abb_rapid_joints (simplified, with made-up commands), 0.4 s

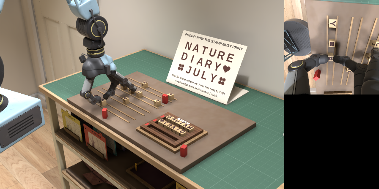R joints -5 29 -11 135 17 15 -3, 516 -41 41, 3 -2 -100, 95 -30 4, 11, tips 0 -21 158, 30 120 161, 0 13 160, -30 120 161. Torso joints 540. Camera -443 -854 695, 74 49 -46, 53 -84 -5
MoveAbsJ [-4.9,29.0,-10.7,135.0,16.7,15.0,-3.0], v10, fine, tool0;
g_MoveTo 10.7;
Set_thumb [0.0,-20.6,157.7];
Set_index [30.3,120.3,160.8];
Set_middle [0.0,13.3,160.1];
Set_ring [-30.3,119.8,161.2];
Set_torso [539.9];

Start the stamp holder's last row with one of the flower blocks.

MoveAbsJ [-2.3,24.9,-12.5,135.7,14.5,18.4,-5.3], v150, fine, tool0;
g_MoveTo 0.0;
Set_thumb [0.0,-19.3,157.2];
Set_index [30.3,115.2,164.8];
Set_middle [0.0,10.9,158.7];
Set_ring [-30.3,117.4,162.8];
